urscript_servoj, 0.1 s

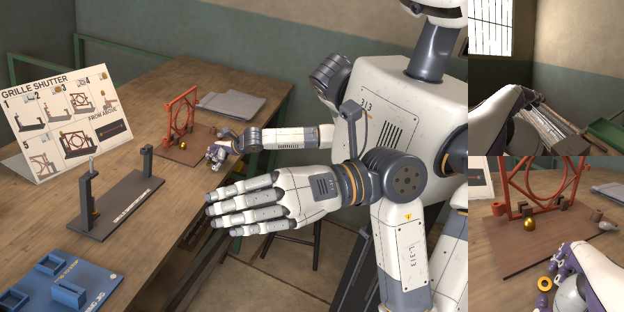R joints -47 12 40 109 1 -42 96, 184 -608 0, 50 -8 -86, -16 -99 0, 21, tips 17 21 106, 17 72 107, 6 43 74, -10 40 66, -21 39 60. L joints 38 20 -13 135 19 -86 65, 552 127 470, 57 -58 -58, -82 -38 -42, 96, tips 15 12 123, 21 -106 124, 4 -106 125, -13 -107 122, -28 -104 102. Torso joints 844. Camera 818 504 811, -48 -72 -51, -87 48 14
servoj([-0.8181, 0.2090, 0.7047, 1.9004, 0.0125, -0.7261, 1.6797]) # right
rq_move(198) # right
set_thumb([0.017, 0.021, 0.106]) # right
set_index([0.017, 0.072, 0.107]) # right
set_middle([0.006, 0.043, 0.074]) # right
set_ring([-0.010, 0.040, 0.066]) # right
set_little([-0.021, 0.039, 0.060]) # right
servoj([0.6604, 0.3436, -0.2326, 2.3573, 0.3238, -1.5096, 1.1359]) # left
rq_move(0) # left
set_thumb([0.015, 0.012, 0.123]) # left
set_index([0.021, -0.106, 0.124]) # left
set_middle([0.004, -0.106, 0.125]) # left
set_ring([-0.013, -0.107, 0.122]) # left
set_little([-0.028, -0.104, 0.102]) # left
set_torso([0.844])

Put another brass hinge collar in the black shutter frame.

servoj([-0.8056, 0.2090, 0.6981, 1.8871, 0.0009, -0.7227, 1.6829]) # right
set_little([-0.021, 0.040, 0.060]) # right
servoj([0.6616, 0.3427, -0.2340, 2.3564, 0.3228, -1.5100, 1.1362]) # left
